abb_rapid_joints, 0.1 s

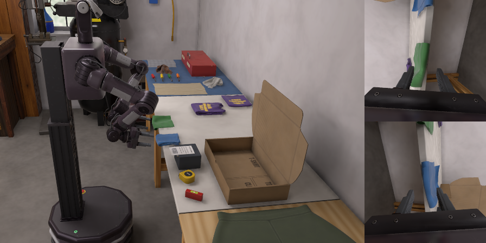R joints 67 13 -144 110 -49 -115 101, 368 -107 5, 96 7 -26, 26 0 97, 50. L joints 65 14 -142 109 -53 -116 102, 368 105 5, 96 -7 -26, -26 0 -97, 50. Torso joints 736. Base. Camera 233 -1712 902, 17 88 -43, 98 -17 4
T_ROB_R: MoveAbsJ [67.1,12.7,-144.4,109.8,-49.0,-114.6,100.8], vmax, fine, tool0;
T_ROB_R: g_MoveTo 50.4;
T_ROB_L: MoveAbsJ [65.4,13.9,-142.1,109.1,-52.9,-115.6,102.4], vmax, fine, tool0;
T_ROB_L: g_MoveTo 50.2;
Set_torso [736.5];
Set_base [0.0,0.0,0.0];

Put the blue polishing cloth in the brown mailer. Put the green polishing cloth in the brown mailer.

T_ROB_R: MoveAbsJ [67.6,12.7,-144.5,109.9,-49.2,-113.9,101.2], vmax, fine, tool0;
T_ROB_L: MoveAbsJ [66.0,13.8,-142.0,109.1,-53.2,-114.8,102.7], vmax, fine, tool0;
Set_base [-0.1,0.0,0.0];
